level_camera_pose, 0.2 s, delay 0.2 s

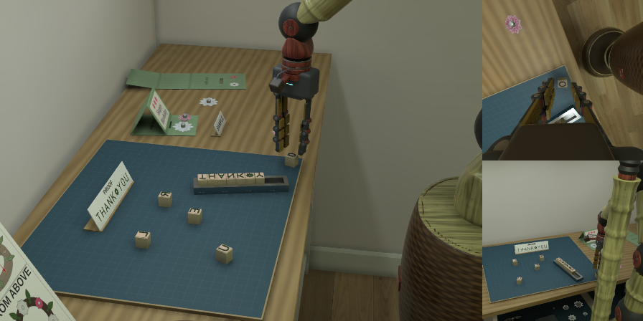R 121 746 1489, 0 100 0, 86 1 -51, 36. Base. Camera 811, 0 47 88, 100 -1 0
R530687622500600500586501449036 B500500500

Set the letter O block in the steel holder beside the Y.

R530692622499600500586501449036
